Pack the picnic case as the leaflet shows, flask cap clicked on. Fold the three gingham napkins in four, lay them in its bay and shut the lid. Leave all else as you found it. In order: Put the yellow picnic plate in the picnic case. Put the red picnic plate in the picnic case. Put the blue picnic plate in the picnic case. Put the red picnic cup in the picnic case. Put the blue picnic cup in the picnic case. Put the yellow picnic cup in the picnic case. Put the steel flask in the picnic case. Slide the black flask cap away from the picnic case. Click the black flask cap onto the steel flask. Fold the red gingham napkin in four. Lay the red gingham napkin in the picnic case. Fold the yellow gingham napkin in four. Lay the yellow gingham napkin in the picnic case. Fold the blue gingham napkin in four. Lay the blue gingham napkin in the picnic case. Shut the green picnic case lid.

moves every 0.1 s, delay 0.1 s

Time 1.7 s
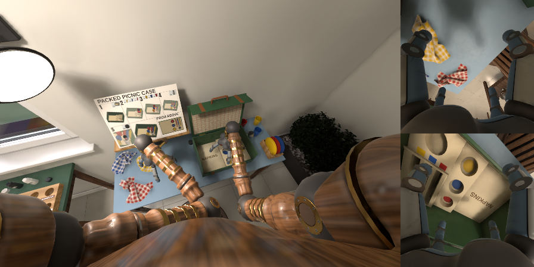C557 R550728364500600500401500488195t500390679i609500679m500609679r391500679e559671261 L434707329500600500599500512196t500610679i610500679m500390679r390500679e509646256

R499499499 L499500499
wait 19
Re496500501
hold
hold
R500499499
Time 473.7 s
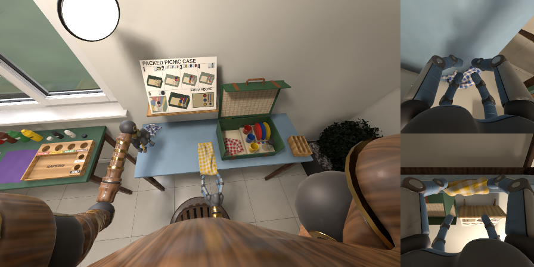C557 R522745311490513599429430502125t500428679i572500679m500572679r428500679e595660218 L405713369499598517475517405036t500528679i528500679m500472679r472500679e397661254

R501506506
R500505507501500500500
R500504508
R500503509
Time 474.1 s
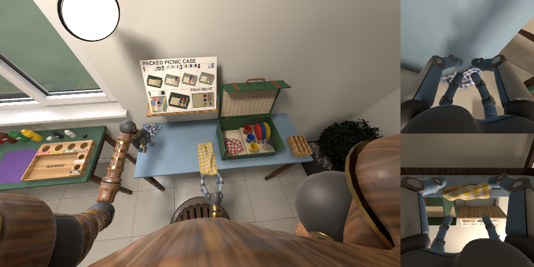C557 R522749313490511599429430501133t500424679i576500679m500576679r424500679e592662221 L405713369499598518475517405036t500528679i528500679m500472679r472500679e397661254

R499502509
R499502509
R500501509
R500501509
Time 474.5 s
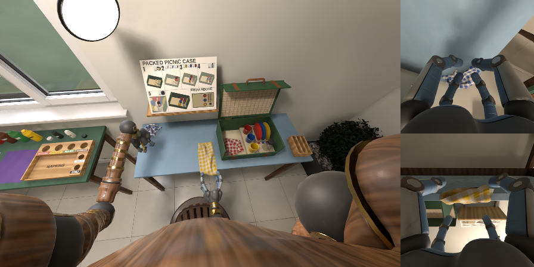C557 R521750318490510599429430500134t500423679i577500679m500577679r423500679e590663224 L405713368499598518475517405036t500528679i528500679m500472679r472500679e397661254

R499501509
R499500509
R500499510
R500499510
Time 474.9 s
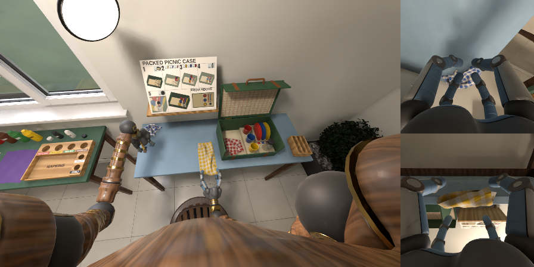C557 R521751322490510599429430500134t500423679i577500679m500577679r423500679e589664225 L405713368499598518475517405036t500528679i528500679m500472679r472500679e397661254

R499500509
R499500509
R500499509t500502500i498500500m500498500r502500500
R500497507t500508500i492500500m500493500r508500500
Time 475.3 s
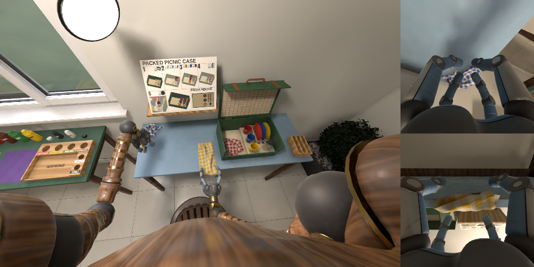C557 R520751327490510599429430500134t500423679i577500679m500577679r423500679e588665227 L405713368499598518475517405036t500528679i528500679m500472679r472500679e397661254

R500495505t500512500i489500500m500489500r512500500
R500495503t500511500i488500500m500489500r512500500
R500494502t500504499i494500499m500494499r506500499
R501494501t500515497i478500496m500479496r521500496
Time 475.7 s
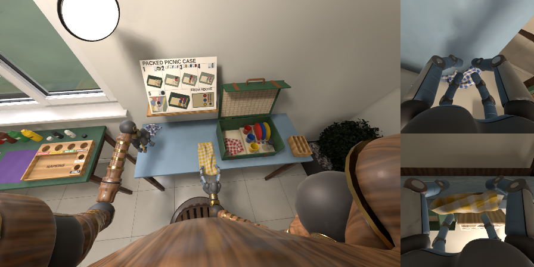C557 R520749330490511599429430500114t500434679i567500679m500567679r434500679e589665227 L405713368499598518475517405036t500528679i528500679m500472679r472500679e397661254

R501495500t500501500i498500500m500498500r502500500
R501496499t500499501
R500496499
Rm500503500
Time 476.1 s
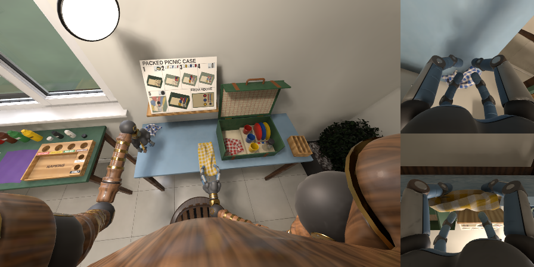C557 R520747331490511599429430500097t500441678i557500678m500557678r444500678e590664226 L405713368499598518475517405036t500528679i528500679m500472679r472500679e397661254

Rr498500500
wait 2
R501500498t500503500i496500500m500496500r504500500
R501501496t500510498i485500497m500486497r515500497
R501501494t500522495i469500492m500470492r531500492
